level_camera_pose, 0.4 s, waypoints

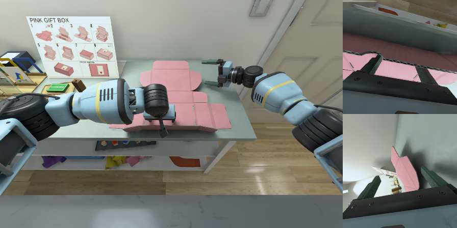R 178 402 568, -79 29 54, 29 95 -9, 110. L -43 469 323, 0 95 32, -100 0 1, 89. Base. Head 0 53. Camera 1286, 0 80 60, 100 0 0
R544600392421529554529595491110 L489617331500595532400500501089 B500500500 E500500

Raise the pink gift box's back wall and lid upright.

R532603395420529553529595491110 L489621331500595530400500501090
